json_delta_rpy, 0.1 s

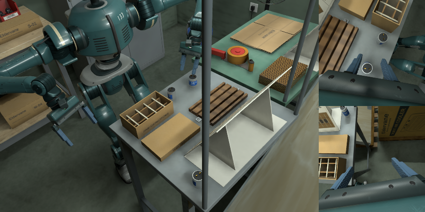R 435 -334 181, 48 17 -86, 31 -95 -1, 110. L 360 230 120, 13 -42 -90, -96 -29 0, 54. Base. Camera 1169 -436 890, -63 37 -69, 59 80 -11

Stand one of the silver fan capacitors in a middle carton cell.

{"left": {"position": {"x": -1.3, "y": 9.6, "z": -1.2}, "rotation": {"roll": -0.1, "pitch": 0.0, "yaw": -4.0}}}
